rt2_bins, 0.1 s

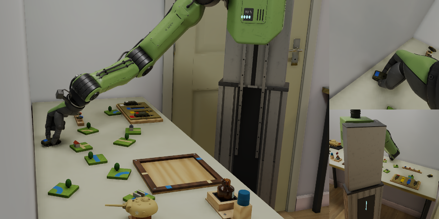R 408 -584 21, 26 -16 -95, -51 -86 1, 12, tips 15 27 124, 15 64 125, 6 44 68, -10 40 60. Base. Camera 1436 129 463, -92 -29 -27, -31 95 3

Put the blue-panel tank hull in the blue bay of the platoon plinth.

0 128 128 130 128 128 128 255 128 128 128 128 128 128 128 128 126 128 129 127 128 128 128
